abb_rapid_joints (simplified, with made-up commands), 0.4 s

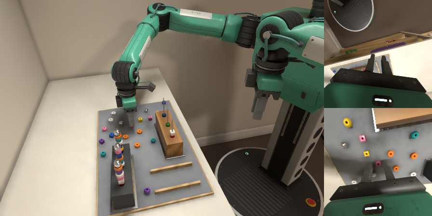R joints 103 44 -115 89 -80 73 -120, 650 -290 47, 0 1 -100, 31 95 1, 34. L joints 108 36 -85 118 109 -96 39, 453 103 241, 1 -1 -100, 71 71 0, 20. Torso joints 519. Camera 906 372 587, -42 -70 -57, -84 54 -3
T_ROB_R: MoveAbsJ [102.7,43.6,-115.4,88.7,-80.1,73.4,-120.2], v10, fine, tool0;
T_ROB_R: g_MoveTo 33.6;
T_ROB_L: MoveAbsJ [108.0,35.9,-85.5,118.1,109.4,-95.7,38.7], v10, fine, tool0;
T_ROB_L: g_MoveTo 20.5;
Set_torso [518.7];

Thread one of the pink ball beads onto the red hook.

T_ROB_R: MoveAbsJ [100.7,43.2,-115.9,88.4,-81.7,71.5,-119.6], v60, fine, tool0;
T_ROB_L: MoveAbsJ [108.0,35.9,-85.5,118.1,109.3,-95.7,38.7], v10, fine, tool0;
